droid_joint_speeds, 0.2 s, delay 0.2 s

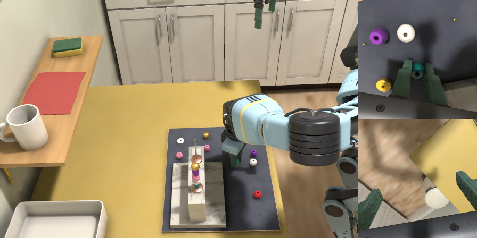R joints 154 9 -92 76 -61 100 -111, 499 -3 297, 0 0 -100, 0 100 0, 110. L joints -1 116 16 122 98 -60 41, 417 392 26, 1 -1 -100, -1 100 -1, 17. Torso joints 316. Camera 110 1140 974, 41 -60 -69, -86 -50 -7

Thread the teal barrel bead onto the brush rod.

[0.00, 0.00, 0.00, -0.01, 0.00, 0.00, -0.01, 0.00, 0.56, 0.02, 0.07, -0.05, 0.43, -0.53, -0.08, 1.00, 0.000]
